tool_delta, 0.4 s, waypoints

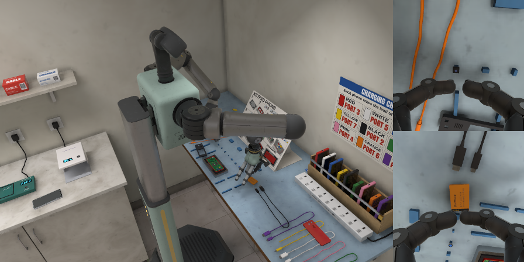R 179 1142 1167, -1 100 0, -77 -1 -64, 2, tips 0 -11 129, 23 103 129, 0 9 130, -23 103 129. L -12 1191 1532, 0 100 1, 42 1 -91, 7, tips 0 14 129, 23 -100 132, 0 -11 130, -23 -101 131. Base. Camera 2066, -6 59 81, 99 10 0

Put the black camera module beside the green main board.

R500500500500500500501t500500500i500500500m500500500r500500500 L491505518500500499502t500501500i500498498m500498501r500497498 B500500500
